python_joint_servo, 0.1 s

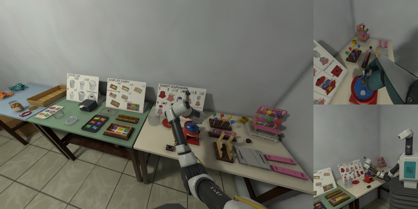R joints 32 7 90 -44 -105 113, 515 -421 201, 49 -30 -82, -52 -85 -1, 4, tips 14 33 124, 16 58 126, 6 45 63, -10 41 57, -22 41 52. Torso joints 364. Base. Camera 90 -27 681, 78 -22 -59, -27 -96 1
arm.servo_j([0.558, 0.126, 1.566, -0.764, -1.834, 1.970])
arm.gripper.move(0.004)
arm.move_thumb(0.014, 0.033, 0.124)
arm.move_index(0.016, 0.058, 0.126)
arm.move_middle(0.006, 0.045, 0.063)
arm.move_ring(-0.010, 0.041, 0.057)
arm.move_little(-0.022, 0.041, 0.052)
torso.move(0.364)
base.move(0.000, 0.000, 0.000)

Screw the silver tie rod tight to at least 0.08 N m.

arm.servo_j([0.621, 0.101, 1.458, -0.826, -1.902, 2.085])
arm.gripper.move(0.000)
arm.move_thumb(0.017, 0.045, 0.120)
arm.move_index(0.018, 0.046, 0.121)
arm.move_ring(-0.010, 0.042, 0.056)
arm.move_little(-0.021, 0.042, 0.051)
